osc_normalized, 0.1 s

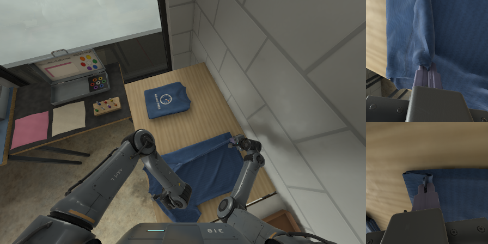R 425 -353 42, 39 14 -91, -86 -31 -42, 3. L 182 90 76, 39 14 -91, -86 -31 -41, 4. Base. Head 0 69. Camera 216 0 925, 36 0 -93, 0 -100 0

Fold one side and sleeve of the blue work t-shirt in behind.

[-0.001, -0.001, -0.006, 0.000, 0.000, 0.000, 1.00, 0.002, 0.000, -0.013, 0.000, 0.000, 0.000, 0.98, 0.000, 0.000, 0.000, 0.000, 0.000]
